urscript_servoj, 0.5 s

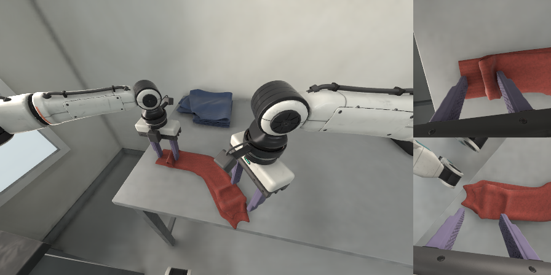R joints 96 29 -86 122 98 -93 -26, 332 -74 79, 0 0 -100, 88 48 0, 69. L joints 92 42 -95 99 89 -84 52, 486 193 19, 5 -1 -100, -8 -100 0, 58. Torso joints 266. Base. Head 6 43. Camera 152 8 440, 73 7 -68, 10 -100 0
servoj([1.6686, 0.5047, -1.5022, 2.1252, 1.7049, -1.6247, -0.4475]) # right
rq_move(119) # right
servoj([1.6048, 0.7361, -1.6567, 1.7300, 1.5479, -1.4710, 0.9135]) # left
rq_move(139) # left
set_torso([0.266])
set_base([0.000, 0.000, 0.0000])
set_head([0.0989, 0.7500])

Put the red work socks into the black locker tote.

servoj([1.6722, 0.5071, -1.4968, 2.1237, 1.7107, -1.6291, -0.4503]) # right
servoj([1.6001, 0.7388, -1.6534, 1.7215, 1.5571, -1.4678, 0.9019]) # left
set_head([0.1007, 0.7491])
